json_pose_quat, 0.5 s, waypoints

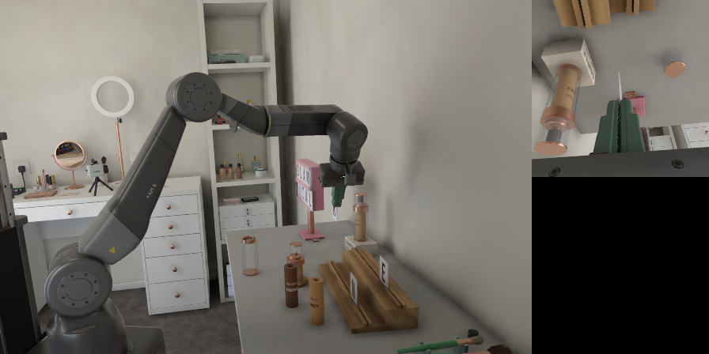R 585 388 182, -11 44 -89, -97 -25 0, 1. Base. Camera 552 -657 457, -15 97 -19, 99 14 -5
{"arm": {"position": [0.585, 0.388, 0.182], "rotation": [0.142, -0.768, 0.596, 0.185], "gripper": 0.001}, "base": [0.000, 0.000, 0.000]}

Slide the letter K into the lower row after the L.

{"arm": {"position": [0.529, 0.456, 0.178], "rotation": [0.139, -0.781, 0.580, 0.186], "gripper": 0.000}}
